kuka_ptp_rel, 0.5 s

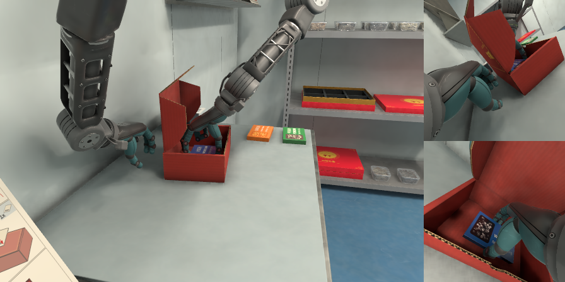R joints -24 9 -48 79 -60 -39 80, 178 -15 888, 0 1 -100, 99 13 0, 70, tips 16 5 125, 24 90 125, 6 90 125, -10 43 55. L joints 29 30 -91 52 -26 50 40, 300 111 917, -7 -43 -90, 14 89 -43, 36, tips 15 -22 124, 24 -72 125, 6 -72 125, -10 -40 66. Torso joints 732. Base. Camera -63 823 1254, 23 -91 -35, -97 -25 0

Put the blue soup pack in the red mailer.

R: PTP_REL {A1 0.73, A2 -0.74, A3 0.10, A4 -2.25, A5 -1.24, A6 0.79, A7 1.57}
R: GRIP(54.6)
R: SET_thumb({thumb_x -0.5, thumb_y -8.6, thumb_z 0.2})
R: SET_index({index_x 0.5, index_y 3.1, index_z -0.2})
R: SET_middle({middle_x 0.2, middle_y 4.3, middle_z 1.2})
L: PTP_REL {A1 0.01, A2 -0.02, A3 0.01, A4 -0.06, A5 0.00, A6 0.03, A7 -0.01}
